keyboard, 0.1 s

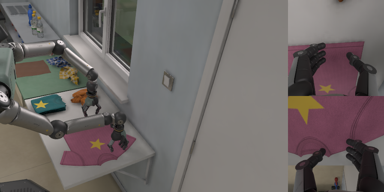R -13 1244 1266, 0 100 0, 80 0 61, 55, tips 0 -37 145, 23 35 146, 0 35 146, -23 35 146. L -220 1242 1580, 0 100 0, 91 0 40, 56, tips 0 38 145, 23 -36 146, 0 -36 146, -23 -36 146. Base. Camera 2049, 7 55 83, 99 -12 0

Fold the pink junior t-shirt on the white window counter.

R> d2 f2 s1 e1 L> d4 f3 w1 q2 x1
